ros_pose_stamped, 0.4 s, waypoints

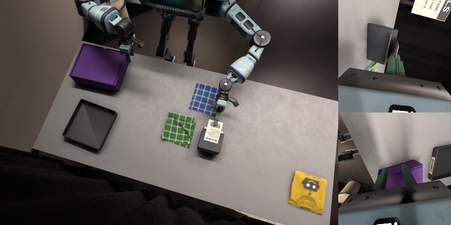R 524 -134 995, 20 1 -98, 98 1 20, 41. L 746 402 902, 98 -1 -20, 20 2 98, 0. Base. Camera 1114 299 2142, -28 -12 -95, -27 96 -4
right_pose: {position: {x: 0.5243, y: -0.1343, z: 0.9945}, orientation: {x: 0.698, y: 0.709, z: 0.074, w: 0.070}}
right_gripper: {position: 0.0408}
left_pose: {position: {x: 0.7458, y: 0.4023, z: 0.9021}, orientation: {x: 0.546, y: 0.549, z: 0.440, w: 0.455}}
left_gripper: {position: 0.0000}
base: {forward: 0.0000, left: 0.0000, turn_left: 0.000}

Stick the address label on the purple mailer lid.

right_pose: {position: {x: 0.5243, y: -0.1342, z: 0.9945}, orientation: {x: 0.698, y: 0.709, z: 0.074, w: 0.071}}
left_pose: {position: {x: 0.7392, y: 0.4026, z: 0.9106}, orientation: {x: 0.546, y: 0.549, z: 0.440, w: 0.455}}
